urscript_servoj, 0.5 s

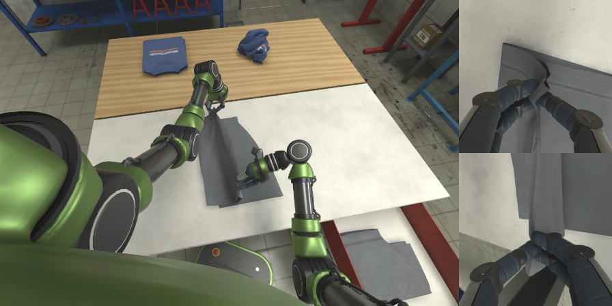R joints -21 5 102 75 -107 103, 367 77 958, -29 44 -85, 47 -71 -52, 0, tips 0 -5 145, 12 3 148, -12 4 147. L joints 11 41 53 22 -82 116, 696 328 903, -16 20 -97, 59 -76 -26, 0, tips 0 7 146, 12 -5 147, -12 -5 147. Torso joints 675. Base. Head 20 60. Camera 97 24 1664, 46 17 -87, 34 -94 0
servoj([-0.3739, 0.0931, 1.7805, 1.3123, -1.8610, 1.7947]) # right
rq_move(255) # right
set_thumb([0.000, -0.005, 0.145]) # right
set_index([0.012, 0.003, 0.148]) # right
set_middle([-0.012, 0.004, 0.147]) # right
servoj([0.1864, 0.7078, 0.9216, 0.3906, -1.4256, 2.0260]) # left
rq_move(255) # left
set_thumb([0.000, 0.007, 0.146]) # left
set_index([0.012, -0.005, 0.147]) # left
set_middle([-0.012, -0.005, 0.147]) # left
set_torso([0.675])
set_base([0.000, 0.000, 0.0000])
set_head([0.3514, 1.0497])

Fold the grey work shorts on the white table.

servoj([-0.2706, 0.1059, 1.6466, 1.2675, -1.9263, 1.6363]) # right
set_thumb([0.000, 0.027, 0.123]) # right
set_index([0.012, -0.024, 0.131]) # right
set_middle([-0.012, -0.021, 0.132]) # right
servoj([0.1326, 0.7763, 0.7232, 0.3855, -1.2691, 2.0365]) # left
rq_move(254) # left
set_thumb([0.000, -0.026, 0.123]) # left
set_index([0.012, 0.020, 0.132]) # left
set_middle([-0.012, 0.021, 0.132]) # left
set_base([0.000, 0.000, 0.0003])
